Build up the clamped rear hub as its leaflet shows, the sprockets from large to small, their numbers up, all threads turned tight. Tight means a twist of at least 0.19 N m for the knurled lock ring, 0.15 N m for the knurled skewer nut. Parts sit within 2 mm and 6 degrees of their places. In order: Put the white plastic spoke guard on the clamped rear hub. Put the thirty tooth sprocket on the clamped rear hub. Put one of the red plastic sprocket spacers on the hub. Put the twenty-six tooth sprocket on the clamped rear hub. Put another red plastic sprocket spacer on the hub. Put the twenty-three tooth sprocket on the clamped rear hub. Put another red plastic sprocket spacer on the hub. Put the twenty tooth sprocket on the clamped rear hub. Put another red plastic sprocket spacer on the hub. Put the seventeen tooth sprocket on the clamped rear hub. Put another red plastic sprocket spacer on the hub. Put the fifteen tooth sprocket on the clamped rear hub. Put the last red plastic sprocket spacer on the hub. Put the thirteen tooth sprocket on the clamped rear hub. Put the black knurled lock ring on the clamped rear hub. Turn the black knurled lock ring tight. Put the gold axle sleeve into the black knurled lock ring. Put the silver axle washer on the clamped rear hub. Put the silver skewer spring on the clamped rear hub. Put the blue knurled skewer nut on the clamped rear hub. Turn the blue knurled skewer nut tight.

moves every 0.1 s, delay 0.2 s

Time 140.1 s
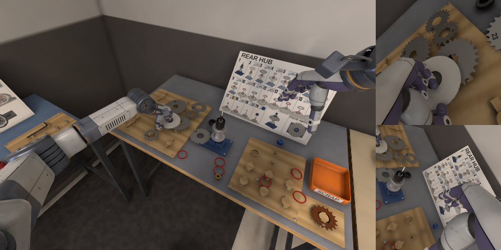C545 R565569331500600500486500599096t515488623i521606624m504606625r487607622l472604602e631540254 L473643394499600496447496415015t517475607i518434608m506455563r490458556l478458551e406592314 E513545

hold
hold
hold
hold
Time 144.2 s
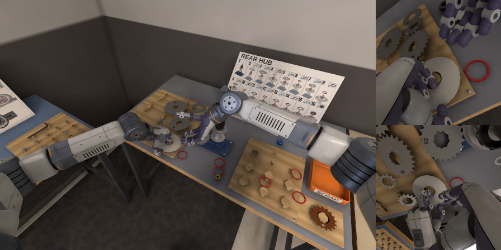C545 R493615364403520516520598496096t515488623i521606624m504606625r487607622l472604602e589576296 L475647363507599490449495414018t518477607i517432608m506456568r490459560l478460554e390595300 E513545

Lt499500500i499496500
Lm500500502r500500502l500500502
hold
Li500500501
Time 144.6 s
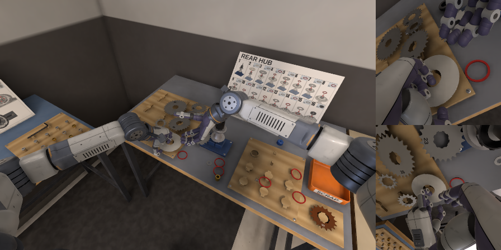C545 R493615364403520516520598496096t515488623i521606624m504606625r487607622l472604602e589576296 L475647363507599490449495414026t517481607i516424607m506456573r490460564l478460557e390595300 E513545

Ll501501501
Li500501501
hold
Li500501501
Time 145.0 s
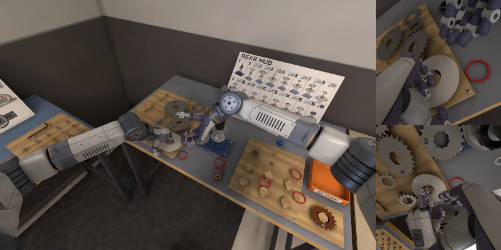C545 R493615364403520516520598496096t515488623i521606624m504606625r487607622l472604602e589576296 L475647363507599490449495414025t516481607i516424607m506457574r490460566l478460559e390595300 E513545

Li500502501
L500495500
L500484500i500502500
L500475502498498500500
L499474503495496499500i500500499
